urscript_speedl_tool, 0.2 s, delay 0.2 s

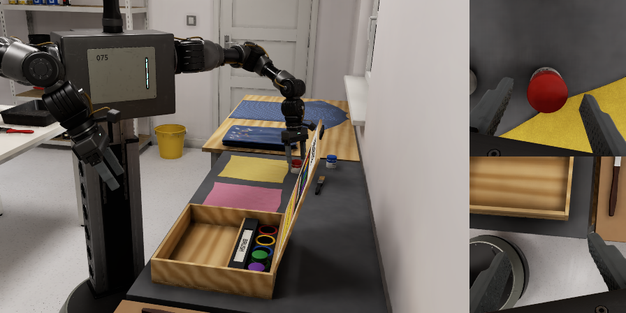R -274 418 1003, 47 88 6, 11 1 -99, 80. L 267 632 1751, 11 98 -14, -78 0 -62, 70. Base. Camera 693, 1 34 94, 100 -2 0

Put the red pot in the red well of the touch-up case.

speedl(in_tool([0.000, 0.000, 0.000, 0.00, 0.00, 0.00]), a=5) # right
rq_move(70) # right
speedl(in_tool([0.001, -0.004, 0.004, 0.00, 0.00, 0.00]), a=5) # left
rq_move(172) # left
set_base([0.000, 0.000, 0.00])
